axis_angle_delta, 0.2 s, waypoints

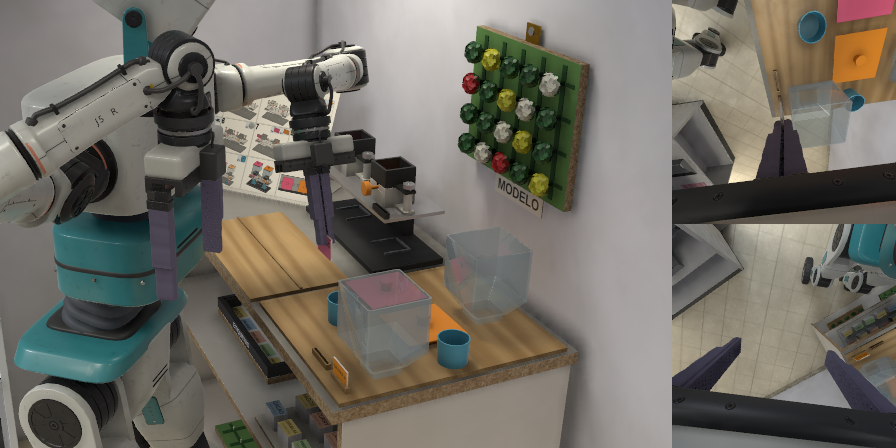R 301 -346 380, 0 0 -100, 0 100 0, 128. L 354 78 241, 22 -26 -94, 77 64 0, 2. Base. Camera 752 -1325 908, -24 88 -40, 96 27 2

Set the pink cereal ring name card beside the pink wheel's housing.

right position: 0.1 0.1 0.0
left position: -1.5 8.9 2.0; rotation: -0.40 0.66 -0.63 0.4; gripper: 0.0
base: 0.0 0.0 0.0
